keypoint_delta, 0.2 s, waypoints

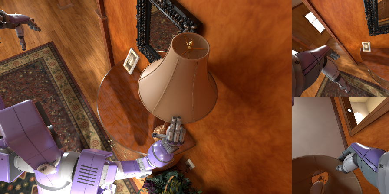R 128 642 282, 8 -83 56, -11 -56 -82, 0, tips 15 38 125, 23 55 125, 6 53 125, -10 40 64. L -475 611 638, 0 100 0, -20 0 -98, 96, tips 15 12 123, 21 -106 124, 4 -106 125, -13 -107 122. Camera 1246, 3 87 50, 100 -3 0

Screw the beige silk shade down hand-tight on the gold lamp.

R437500519541497484534503494t500503499i500499500m500499499r500500499 L500500500
